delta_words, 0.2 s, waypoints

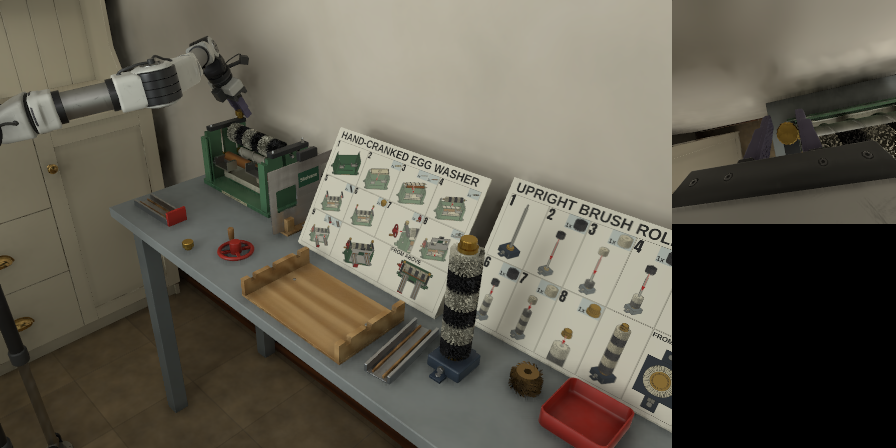R -281 559 1674, 35 87 34, 70 0 -72, 32. Base. Camera 1529, 0 49 87, 100 0 0

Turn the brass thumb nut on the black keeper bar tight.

R left 22 up 1 near 19 tipaway 0 close 1 B500500500
